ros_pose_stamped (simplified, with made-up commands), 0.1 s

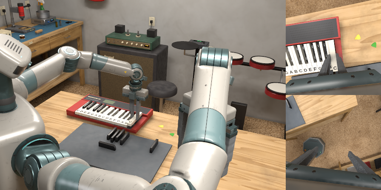R 387 -480 1272, 0 0 -100, 0 -100 0, 128. L 759 273 920, 0 0 -100, 44 -90 0, 21. Base. Camera -162 -900 1776, 57 69 -44, 78 -63 2
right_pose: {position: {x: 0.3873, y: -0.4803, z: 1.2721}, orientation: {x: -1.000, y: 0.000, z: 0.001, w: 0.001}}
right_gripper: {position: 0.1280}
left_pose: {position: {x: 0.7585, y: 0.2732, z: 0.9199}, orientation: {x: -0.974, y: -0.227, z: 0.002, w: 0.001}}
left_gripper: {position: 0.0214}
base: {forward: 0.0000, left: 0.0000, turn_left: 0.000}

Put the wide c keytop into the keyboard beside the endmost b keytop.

right_pose: {position: {x: 0.3872, y: -0.4803, z: 1.2721}, orientation: {x: -1.000, y: 0.000, z: 0.001, w: 0.001}}
left_pose: {position: {x: 0.7584, y: 0.2738, z: 0.9131}, orientation: {x: -0.974, y: -0.227, z: 0.001, w: 0.001}}
left_gripper: {position: 0.0000}
